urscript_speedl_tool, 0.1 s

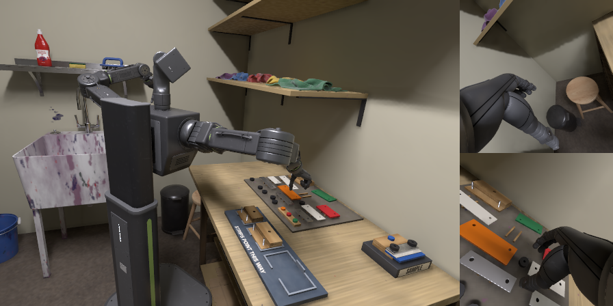R 325 459 972, -3 99 16, 95 -3 32, 55, tips 13 5 105, 20 73 105, 5 74 106, -9 33 55, -18 33 50. L -420 187 1507, 0 100 0, -60 0 -80, 81, tips 13 10 103, 18 -89 104, 3 -90 105, -11 -90 102, -24 -88 86. Base. Camera 559, 2 31 95, 100 -6 0

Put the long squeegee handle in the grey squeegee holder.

speedl(in_tool([0.179, 0.162, 0.024, 0.05, -0.15, 0.00]), a=5) # right
rq_move(81) # right
set_thumb([0.000, 0.000, 0.000]) # right
set_index([0.000, 0.000, 0.000]) # right
set_middle([0.000, 0.000, 0.000]) # right
set_ring([0.000, 0.000, 0.000]) # right
set_little([0.000, 0.000, 0.000]) # right
speedl(in_tool([0.000, 0.000, 0.000, 0.00, 0.00, 0.00]), a=5) # left
rq_move(0) # left
set_thumb([0.000, 0.000, 0.000]) # left
set_index([0.000, 0.000, 0.000]) # left
set_middle([0.000, 0.000, 0.000]) # left
set_ring([0.000, 0.000, 0.000]) # left
set_little([0.000, 0.000, 0.000]) # left
set_base([0.000, 0.000, 0.00])
